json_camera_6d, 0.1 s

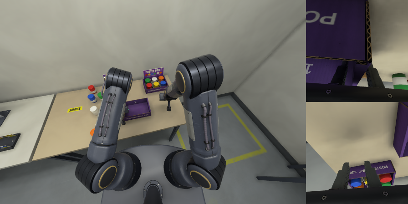R 97 -25 796, -4 12 99, -100 6 -4, 30. L -260 57 877, -16 -11 98, -97 18 -14, 34. Base. Head -1 55. Camera 787, 0 -57 -82
{"right": {"position": [0.097, -0.025, 0.796], "rotation": [0.062, 0.991, -0.115, -0.997, 0.057, -0.045], "gripper": 0.030}, "left": {"position": [-0.260, 0.057, 0.877], "rotation": [0.162, 0.978, 0.134, -0.974, 0.180, -0.138], "gripper": 0.034}, "base": [0.000, 0.000, 0.000], "head": [-0.025, 0.962]}

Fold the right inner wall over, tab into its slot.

{"right": {"position": [0.097, -0.024, 0.796], "rotation": [0.062, 0.991, -0.115, -0.997, 0.057, -0.045], "gripper": 0.030}, "left": {"position": [-0.258, 0.042, 0.846], "rotation": [0.177, 0.984, 0.036, -0.974, 0.180, -0.137], "gripper": 0.034}, "base": [0.000, 0.000, 0.000], "head": [-0.025, 0.962]}
